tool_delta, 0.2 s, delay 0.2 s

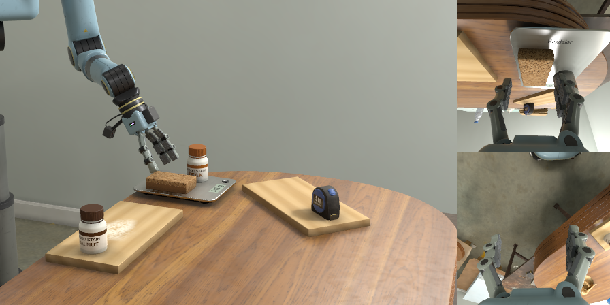R -645 428 1384, 0 100 0, 90 0 43, 104. L -154 571 1782, 47 86 -18, 37 0 93, 75. Camera 828, 0 29 96, 100 -1 0

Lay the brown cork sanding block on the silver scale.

R500500500 L483471427500500500500
